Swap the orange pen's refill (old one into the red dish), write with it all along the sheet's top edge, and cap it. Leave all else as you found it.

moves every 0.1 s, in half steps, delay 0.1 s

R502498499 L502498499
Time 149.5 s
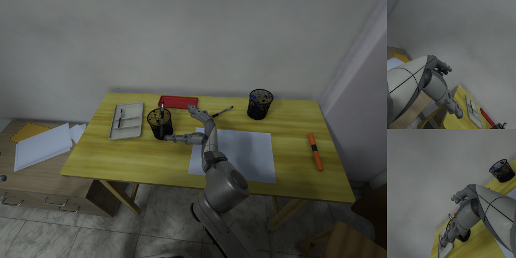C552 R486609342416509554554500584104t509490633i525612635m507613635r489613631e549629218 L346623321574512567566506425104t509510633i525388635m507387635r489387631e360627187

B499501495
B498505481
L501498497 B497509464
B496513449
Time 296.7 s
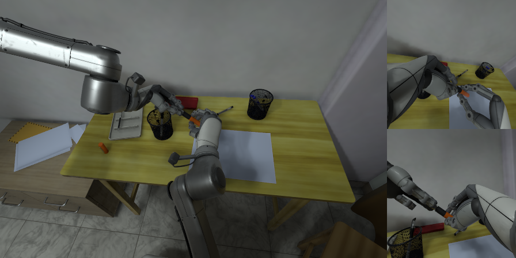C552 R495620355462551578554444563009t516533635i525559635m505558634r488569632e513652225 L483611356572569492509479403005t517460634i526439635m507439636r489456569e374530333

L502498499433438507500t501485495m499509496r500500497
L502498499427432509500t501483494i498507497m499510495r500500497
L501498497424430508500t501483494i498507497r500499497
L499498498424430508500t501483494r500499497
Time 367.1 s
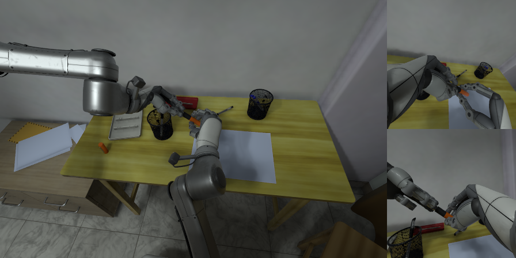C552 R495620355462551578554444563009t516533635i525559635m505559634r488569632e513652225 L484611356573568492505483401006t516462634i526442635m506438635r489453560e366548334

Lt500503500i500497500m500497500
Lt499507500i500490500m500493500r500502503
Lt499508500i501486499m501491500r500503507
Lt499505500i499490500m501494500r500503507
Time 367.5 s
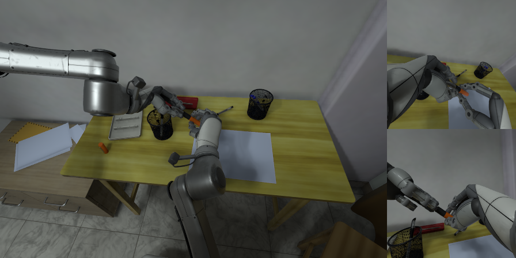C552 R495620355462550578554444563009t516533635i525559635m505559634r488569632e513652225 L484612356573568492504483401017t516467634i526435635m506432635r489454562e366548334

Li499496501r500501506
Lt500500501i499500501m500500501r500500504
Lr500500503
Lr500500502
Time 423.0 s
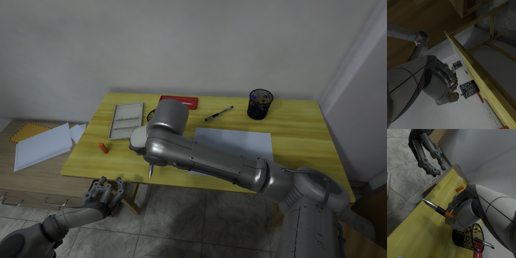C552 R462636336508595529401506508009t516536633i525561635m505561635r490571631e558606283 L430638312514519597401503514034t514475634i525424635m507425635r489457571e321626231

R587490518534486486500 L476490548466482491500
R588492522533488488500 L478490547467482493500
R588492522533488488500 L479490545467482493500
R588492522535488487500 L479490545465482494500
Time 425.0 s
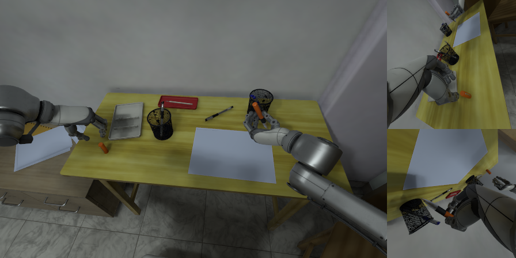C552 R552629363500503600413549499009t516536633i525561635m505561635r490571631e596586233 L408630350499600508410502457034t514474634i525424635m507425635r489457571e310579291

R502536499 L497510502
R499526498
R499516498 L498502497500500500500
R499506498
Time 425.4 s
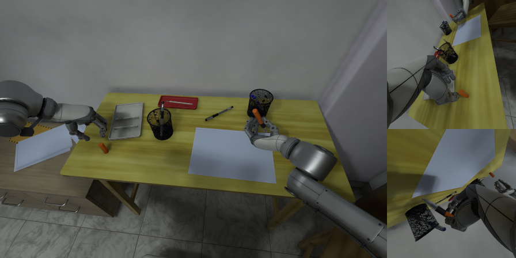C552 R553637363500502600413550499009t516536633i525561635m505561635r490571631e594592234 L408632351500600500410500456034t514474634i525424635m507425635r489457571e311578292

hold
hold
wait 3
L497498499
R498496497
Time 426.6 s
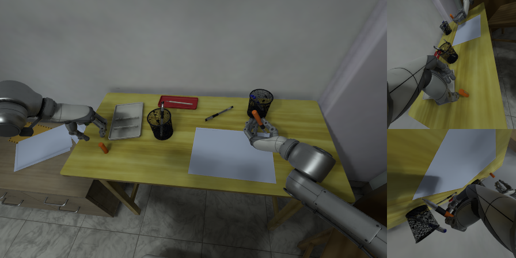C552 R553638363500502600413550499009t516536633i525561635m505561635r490571631e594593234 L407632351500600500410500456034t514474634i525424635m507425635r489457571e311578292

R498508497
R496508498
R496508498
R496508498
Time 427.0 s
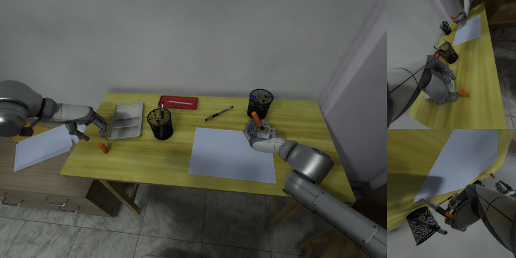C552 R552640363500502600413550499009t516536633i525561635m505561635r490571631e593594234 L407632351500600500410500456034t514474634i525424635m507425635r489457571e311578292

R498506497
hold
hold
R499498498
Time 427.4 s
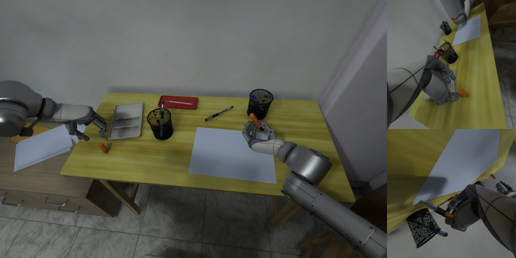C552 R552641363500502600413550499009t516536633i525560635m505562635r490571631e592595233 L407632351500600500410500456034t514474634i525424635m507425635r489457571e311578292

hold
hold
hold
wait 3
R494500499501498502500
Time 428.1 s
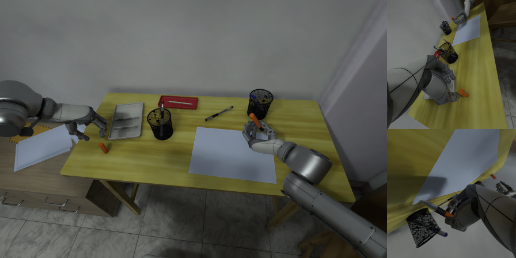C552 R552641363500502600413550499009t516536633i525561635m505562635r490571631e593595233 L407632351500600500410500456034t514475634i525424635m507425635r489457571e311578292

R488500500503496501500
R483502499503496501500
R478502500503494501500
R474502500501494502500
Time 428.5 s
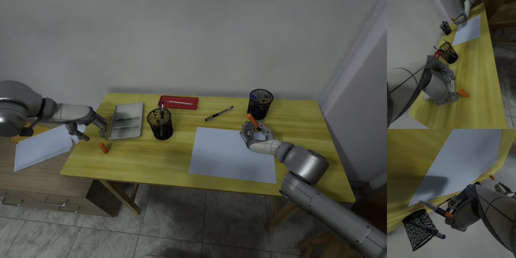C552 R549642363498500600413550498009t516536633i525560635m505562635r490571631e592596234 L407632351500600500410500456034t514474634i525424635m507425635r489457571e311578292

R471500500501492502500
R468500499500492500500
R467500500500492500500
R465500501501492502500
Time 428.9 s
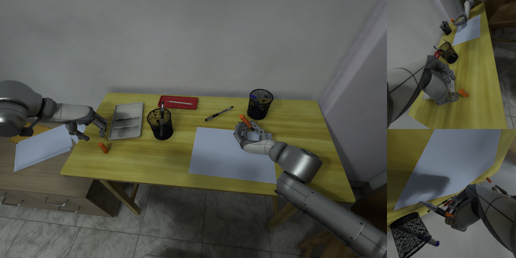C552 R543642363492500600414550493009t516536633i525560635m505562636r490571631e592596237 L407632351500600500410500456034t514474634i525424635m507425635r489457571e311578292

R465498501499492503500
R467498500498492501500
R467498500500492500500
R467498500501492502500
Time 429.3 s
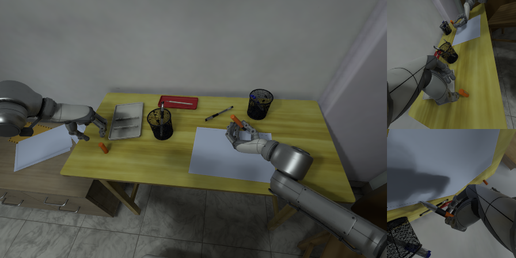C552 R535642364487500599414550488009t516536633i525560635m505562636r490571631e591596240 L407632351500600500410500456034t514474634i525424635m507425635r489457571e311578292

R465498501499492503500
R468498502498492501500
R467500500500492500500
R467498500500492500500
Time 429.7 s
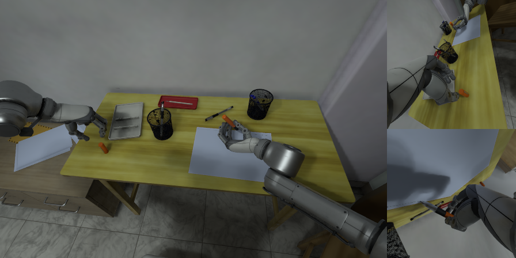C552 R528642365481500598415550484009t516536633i525560635m505562636r490571631e590596244 L407632351500600500410500456034t514475634i525424635m507425635r489457571e311578292

R465498501500492500500
R466498503501492502500
R467500500499492503500
R468498499498492501500
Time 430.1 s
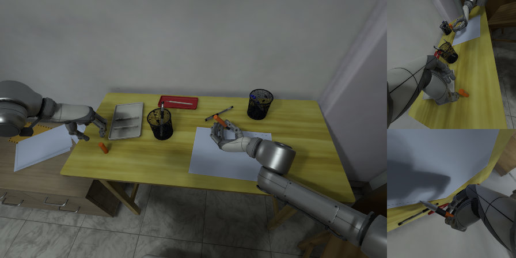C552 R520642365475499597416550479009t516536633i525560635m505563636r490571631e589596248 L407632351500600500410500456034t514475634i525424635m507425635r489457571e311578292

R467498500500492500500
R466500503500492500500
R466498503501492502500
R467498500501492502500
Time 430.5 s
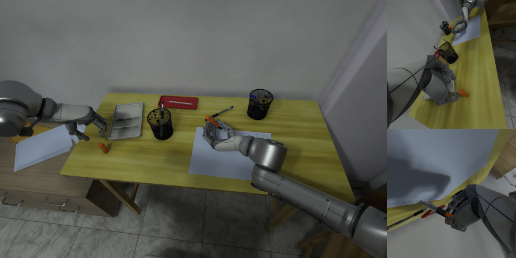C552 R513642366470500595418550474009t516536633i525560635m505562636r490571631e587595252 L407632351500600500410500456034t514475634i525424635m507425635r489457571e311578292

R468498499500492500500
R467500500498492501500
R468500502498492501500
R468498502500492500500
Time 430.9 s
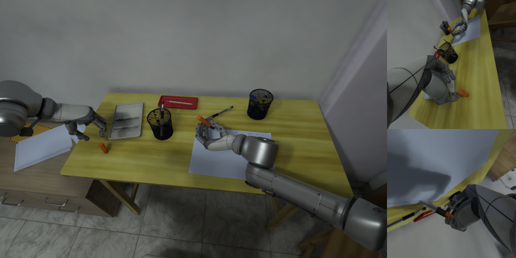C552 R506642366464500593419550469009t516536633i525560635m505562636r490571631e586595256 L407632351500600500410500456034t514474634i525424635m507425635r489457571e311578292

R468498502500494500500
R467498500500494500500e490494528
R467498500499492503500e488492529
R467498500499492503500
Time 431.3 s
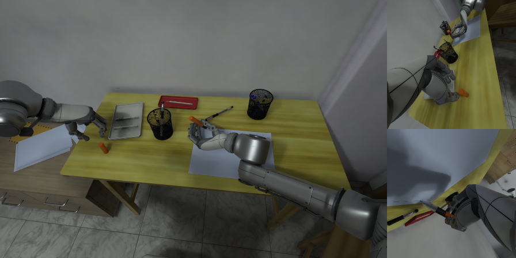C552 R498642366460500592421550466009t516536633i525560635m505562636r490571631e584595261 L407632351500600500410500456034t514474634i525424635m507425635r489457571e311578292

R468500502500492500500
R468500502500492500500
R469498501500492500500
R474498500500494500500
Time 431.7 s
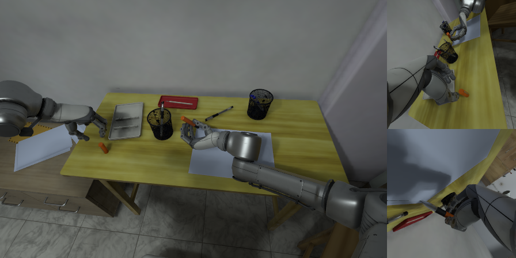C552 R491642367455499589423550461009t516536633i525560635m505562636r490571631e581594266 L407632351500600500410500456034t514475634i525424635m507425635r489457571e311578292

R477498501498494501500
R480494499
R486488500500496500500
R490482499
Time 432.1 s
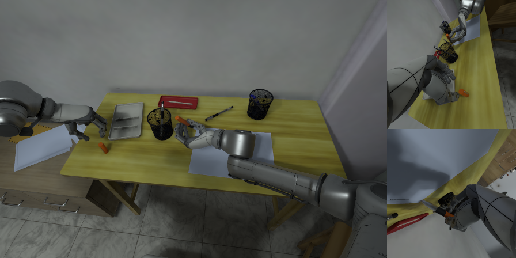C552 R486641367451500587424550458009t516536633i525561635m505562635r490571631e579593270 L407632351500600500410500456034t514474634i525424635m507425635r489457571e311578292

R494474499
R499472498
R499478498
R501486497
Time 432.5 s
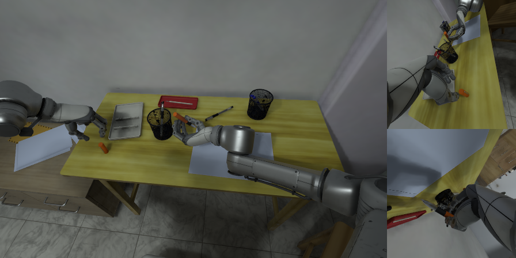C552 R485636367451500587425550457009t516536633i525561635m505562635r490571631e580590271 L407632351500600500410500456034t514475634i525424635m507425635r489457571e311578292

hold
hold
hold
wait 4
R502492499
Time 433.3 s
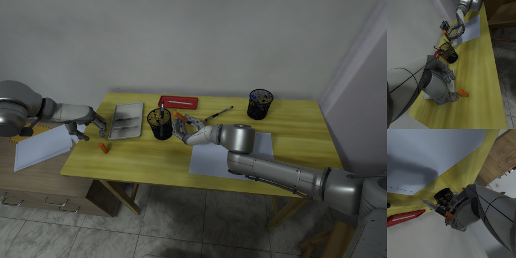C552 R485635367451500587425550457009t516536633i525561635m505562635r490571631e580589271 L407632351500600500410500456034t514474634i525424635m507425635r489457571e311578292

R502482499
R502470499498504501500
R500462500495510503500
R499462503491518504500 L501502497
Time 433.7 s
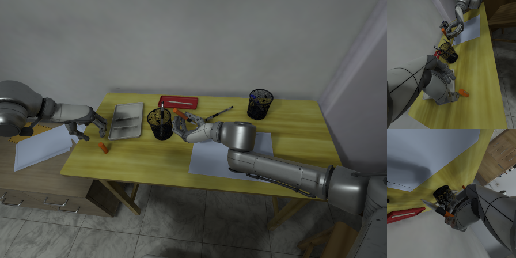C552 R486631367453501588423549458009t516536633i525561635m505562635r490570631e581588271 L407632351500600500410500456034t514474634i525424635m507425635r489457571e311578292

R502462506488526503500 L501506497
R503464508484530505500 L499512498
R501468509483532506500 L499518498
R501470509483534506500 L499524498
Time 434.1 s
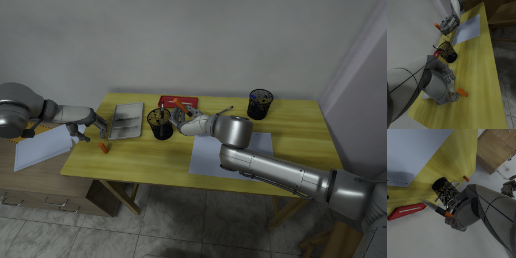C552 R487624370470509595415543469009t516536633i525561635m505562635r490570631e582589269 L407634351500600500410500456034t514475634i525424635m507425635r489457571e311578292

R501468509484534505500 L501526497
R501468509484534505500e475540506 L501524497
R501468509483534506500e471534514 L501522497
R501470509483534506500e470522524 L501520497
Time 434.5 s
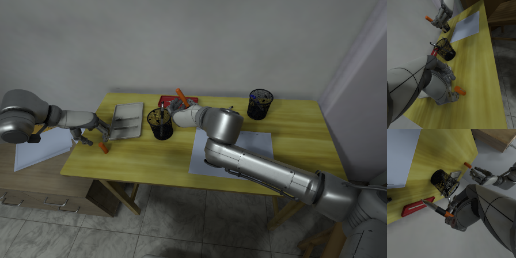C552 R488618372494521598408536486009t516536633i525561635m505562635r490570631e578596269 L407640351500600500410500457034t514474634i525424635m507425635r489457571e312582291

R500468512484534505500 L501516497
R500468512484534505500 L499516498
R500468512483534506500 L500516500
R500466512483534506500 L502516499
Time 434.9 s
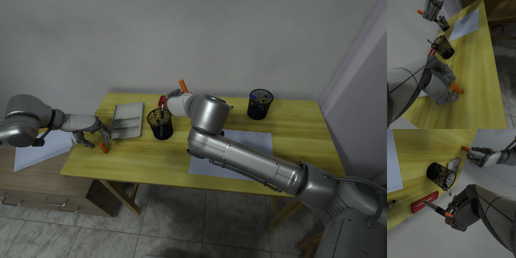C552 R489612375517533593405531506009t516536633i525561635m505562635r490570631e572599275 L407644351500600500410500456034t514475634i525424635m507425635r489457571e312584290

R503468512484534505500 L502514496
R502470511486530504500 L501512497
R501476509486526504500 L502510499
R502482506491520504500 L502508499
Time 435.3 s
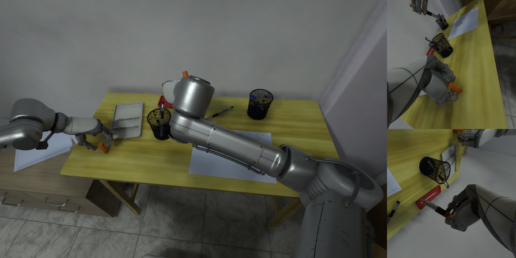C552 R490607377536545582408529524009t516536633i525561635m505562635r490570631e565598284 L407647351500600500410500456034t514475634i525424635m507425635r489457571e313587290

R502488503494512502500 L501504497
hold
L501498497
R501498497
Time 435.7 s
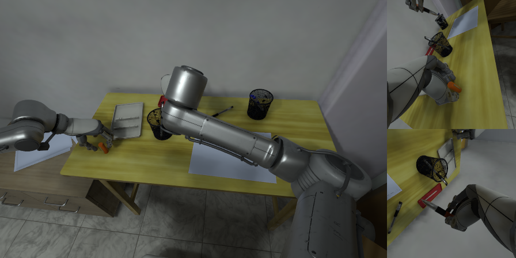C552 R490605378541548577409530530009t516536633i525561635m505562635r490570631e561596288 L407648351500600500410500456034t514474634i525424635m507425635r489457571e313587290

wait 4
L503498498
hold
hold
hold
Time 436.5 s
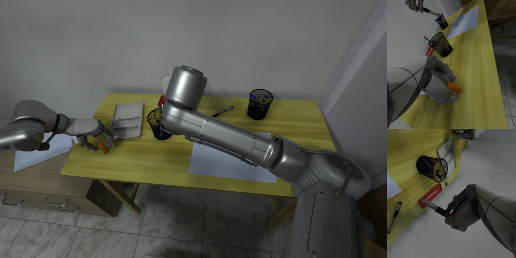C552 R490605378541548577409530530009t516536633i525561635m505562635r490570631e561596288 L407649351500600500410500456034t514475634i525424635m507425635r489457571e313588290

Lt501497500i500502500m500503500
Lt501495500i500503500m500504500
Li500503500m500504500
Lt501496500i500503500m500504500
Lt501496500i500503500m500504500
Li500503500m500504500
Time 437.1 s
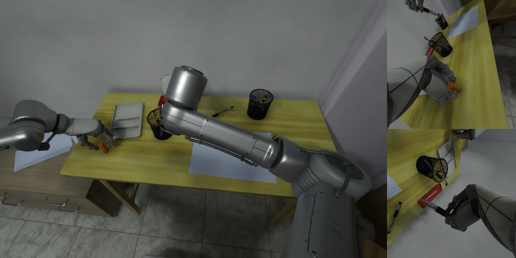C552 R490605378541548577409530530009t516536633i525561635m505562635r490570631e561596288 L407649351500600500410500456025t515469634i525428635m507429635r489457571e313588290

Lt500497500i500504500m500504500
Lt501497500m500504500
Lt501497500i500504500m500504500
Lt500501500i500504500m499500500
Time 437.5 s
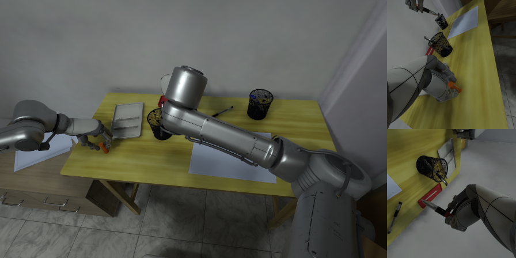C552 R490605378541548577409530530009t516536633i525561635m505562635r490570631e561596288 L407649351500600500410500456016t516466634i525432635m507434635r489457571e313588290

Li500504500m500499500
Li500504500
Li500504500
Li500504500
